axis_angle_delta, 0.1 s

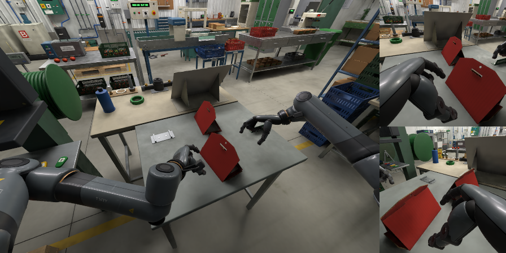R 579 -269 945, -40 49 -77, 72 69 5, 48, tips 16 2 124, 28 90 124, 6 44 75, -13 40 67. L 437 -27 947, 23 -59 -78, -95 -31 -5, 48, tips 17 -3 124, 28 -90 125, 6 -43 74, -13 -40 66. Base. Camera 134 1 1394, 75 1 -67, 2 -100 0

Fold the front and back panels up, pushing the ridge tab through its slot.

done
